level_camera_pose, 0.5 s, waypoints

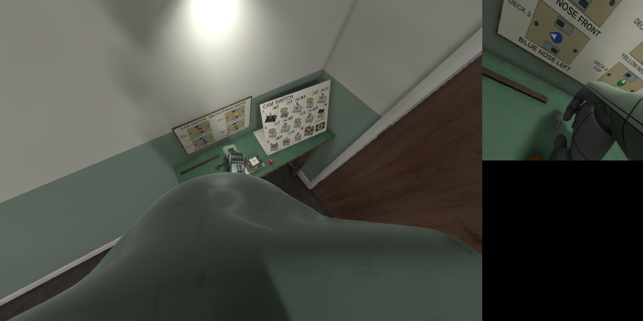R -77 928 477, -1 100 2, -27 -3 96, 16, tips 22 32 129, 23 82 131, 8 52 88, -13 49 79. Camera 965, 0 89 45, 100 0 0
R481732369499600502473497596016t500500500i500500500m500500500r500500500

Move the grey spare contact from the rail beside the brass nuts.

R480732379500600503488497599016t500499500
